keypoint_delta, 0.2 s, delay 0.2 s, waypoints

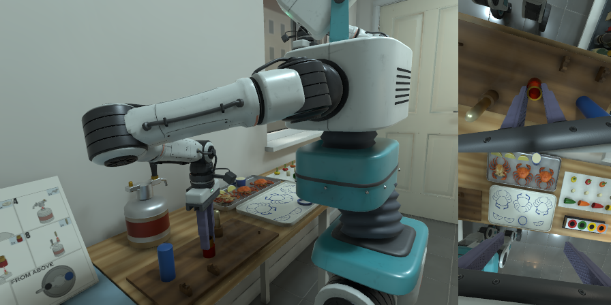R 313 -41 1110, 0 100 0, 66 0 75, 128. L -82 388 683, 1 100 0, -30 0 -95, 29. Base. Camera 441, -1 20 98, 100 6 0

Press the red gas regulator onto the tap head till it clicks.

R500500500 L475441510511501528486501475 B500500500
